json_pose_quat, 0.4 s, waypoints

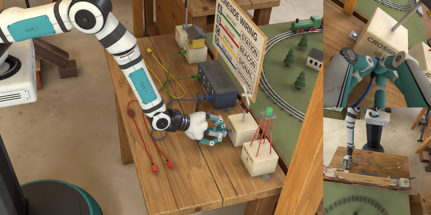R 761 -230 49, 91 -5 -42, -19 -94 -29, 8, tips 0 -11 139, 4 -2 135, 7 8 139, -2 14 140, -11 -9 141. Base. Camera 293 -1124 997, 20 73 -65, 96 -27 0
{"arm": {"position": [0.761, -0.230, 0.049], "rotation": [0.073, -0.826, 0.163, -0.534], "gripper": 0.008, "thumb": [0.000, -0.011, 0.139], "index": [0.004, -0.002, 0.135], "middle": [0.007, 0.008, 0.139], "ring": [-0.002, 0.014, 0.140], "little": [-0.011, -0.009, 0.141]}, "base": [0.000, 0.000, 0.000]}

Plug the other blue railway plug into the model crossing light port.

{"arm": {"position": [0.766, -0.231, 0.048], "rotation": [0.072, -0.826, 0.164, -0.535], "gripper": 0.000, "thumb": [0.000, 0.003, 0.130], "index": [-0.011, 0.003, 0.123], "middle": [-0.007, -0.011, 0.121], "ring": [0.007, -0.010, 0.121], "little": [0.015, 0.007, 0.118]}}
